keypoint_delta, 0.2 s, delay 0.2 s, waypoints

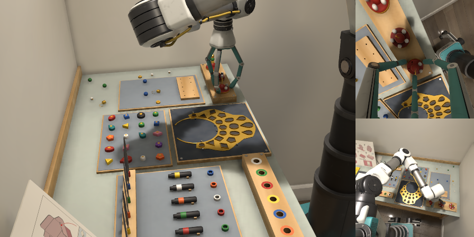R 125 621 1204, 0 100 -1, 62 -1 -78, 54, tips 0 -33 199, 29 17 200, -29 17 200. Base. Camera 658, -2 53 85, 100 4 0

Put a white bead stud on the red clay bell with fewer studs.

R500464500503500497497500503t500501500i501500500m500500500 B500500500
